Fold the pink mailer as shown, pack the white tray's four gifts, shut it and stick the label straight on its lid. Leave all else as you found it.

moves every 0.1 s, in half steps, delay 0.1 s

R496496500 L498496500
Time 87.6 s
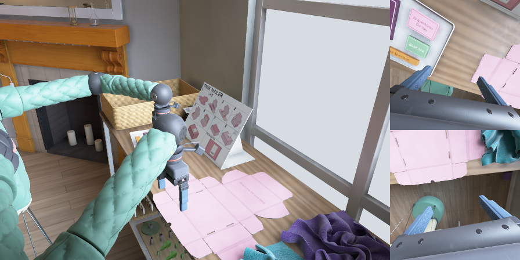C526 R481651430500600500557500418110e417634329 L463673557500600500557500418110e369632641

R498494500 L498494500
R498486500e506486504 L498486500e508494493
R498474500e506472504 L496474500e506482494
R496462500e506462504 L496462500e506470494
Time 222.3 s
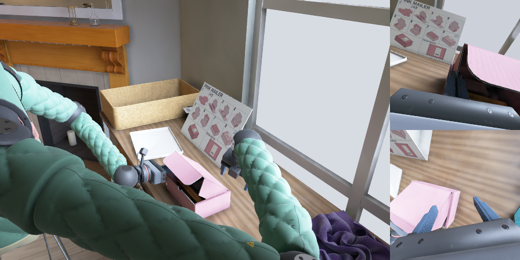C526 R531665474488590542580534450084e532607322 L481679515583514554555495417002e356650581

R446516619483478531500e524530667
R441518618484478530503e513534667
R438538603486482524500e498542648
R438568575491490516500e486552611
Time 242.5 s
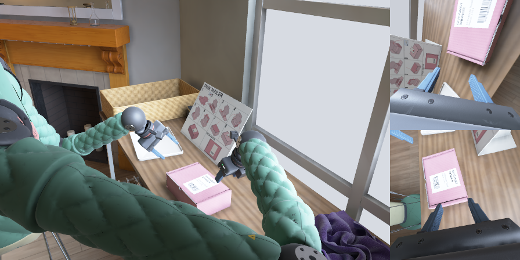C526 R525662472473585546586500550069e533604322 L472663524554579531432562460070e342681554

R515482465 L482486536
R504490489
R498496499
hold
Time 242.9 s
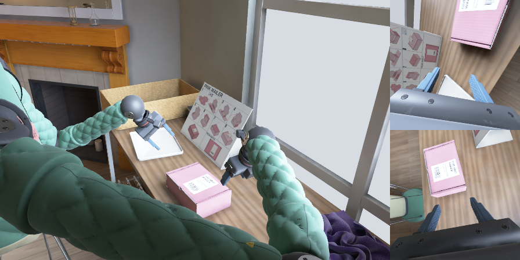C526 R529658464475587543586500551070e531601315 L468661533550582529430557458070e338676559

hold
hold
R497498501 L498500499
R496498503
hold
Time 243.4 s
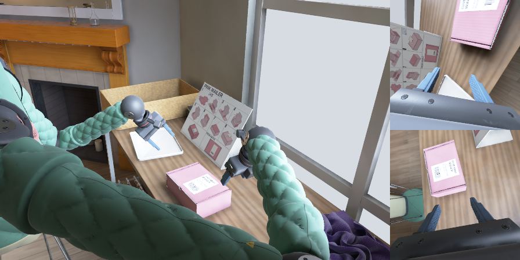C526 R529658464475587542586500551070e531600315 L468661532550582529430558458070e339676558

hold
hold
hold
hold
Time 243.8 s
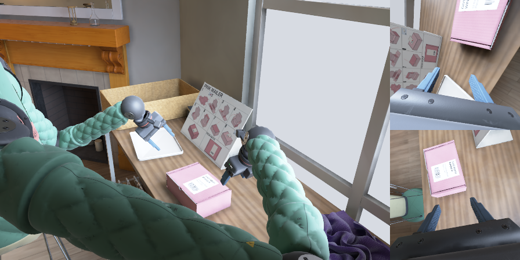C526 R529658464475587542586500551070e531601315 L468661532550582529430558458070e339676558

hold
hold
hold
hold
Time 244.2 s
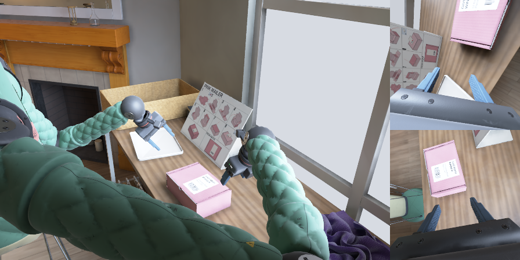C526 R529658464475587542586500551070e531601315 L468661532550582529430558458070e339676558

done
